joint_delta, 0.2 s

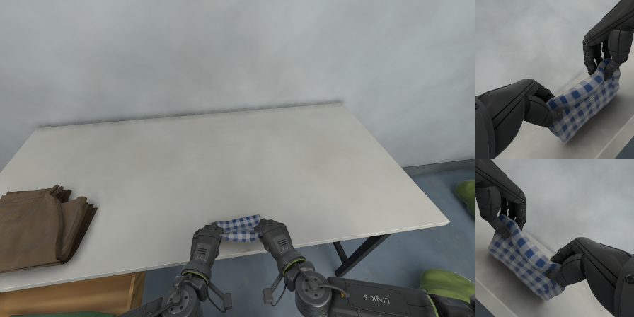R joints 24 49 -83 124 -51 -54 98, 402 -61 885, 57 30 -77, 73 25 63, 1, tips 15 33 104, 19 47 106, 4 46 105, -10 41 102, -23 42 92. L joints 1 36 -63 124 -55 -57 84, 389 51 885, 61 -18 -77, -77 9 -63, 1, tips 14 -36 103, 18 -50 106, 3 -48 105, -11 -46 103, -23 -46 92. Torso joints 782. Base. Head 0 46. Camera 133 0 1454, 70 0 -72, 0 -100 0

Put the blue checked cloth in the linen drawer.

R548501516544647474419499t500519492i498488495m500494497r500499499l500500500 L547512521546641483419499t501484493i499512496m500504498r500501499l500501500 B500500500
